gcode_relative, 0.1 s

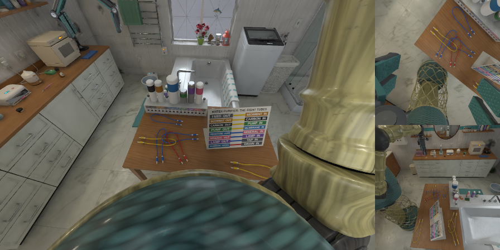R 629 91 1528, 0 0 -100, 0 -100 0, 112. Base. Head -18 52. Camera 122 -23 1661, 59 -19 -79, -31 -95 0

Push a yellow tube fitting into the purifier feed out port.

G91 G1 X-0.6 Y-0.6 Z-5.6 A0.0 B0.0 C1.5 S112.0
